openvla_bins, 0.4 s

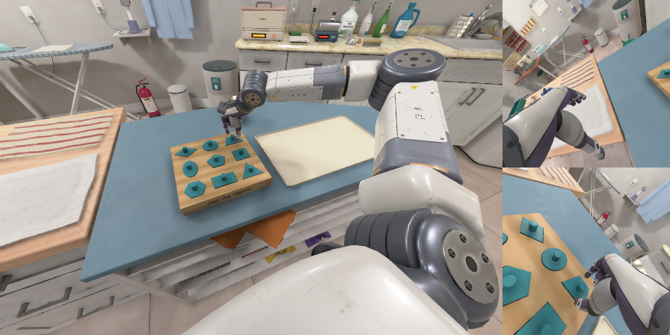R -73 -127 641, 0 69 73, -69 -53 50, 28, tips 15 17 124, 15 78 126, 6 44 73, -10 41 63, -22 39 59. L -438 -54 240, 0 68 73, 54 62 -58, 96, tips 15 12 123, 21 -106 124, 4 -106 125, -13 -107 122, -28 -104 102. Base. Camera 1392, 0 -68 -73

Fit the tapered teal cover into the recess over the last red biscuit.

152 92 86 128 141 142 128 128 123 128 128 134 128 128 128 129 128 128 129 128 128 128 128 128 128 128 128 128 255 128 128 128 128 128 128 128 128 128 128 128 128 128 128 128 128 128 128
